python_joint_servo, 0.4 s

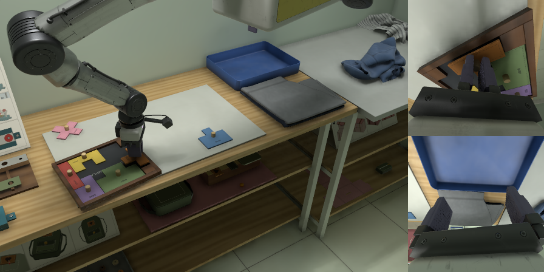R joints -5 51 -11 116 48 -93 26, 351 -400 211, 0 0 -100, 0 -100 0, 94. L joints 52 54 -125 110 31 -47 -49, 239 303 50, 0 0 -100, -67 74 0, 12. Torso joints 549. Base. Camera -581 831 826, 57 -56 -60, -70 -71 1
right.servo_j([-0.095, 0.899, -0.187, 2.019, 0.845, -1.626, 0.460])
right.gripper.move(0.094)
left.servo_j([0.916, 0.940, -2.178, 1.915, 0.540, -0.814, -0.852])
left.gripper.move(0.012)
torso.move(0.549)
base.move(0.000, 0.000, 0.000)

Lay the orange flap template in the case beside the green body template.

left.servo_j([0.890, 0.920, -2.173, 1.874, 0.529, -0.793, -0.845])
left.gripper.move(0.000)
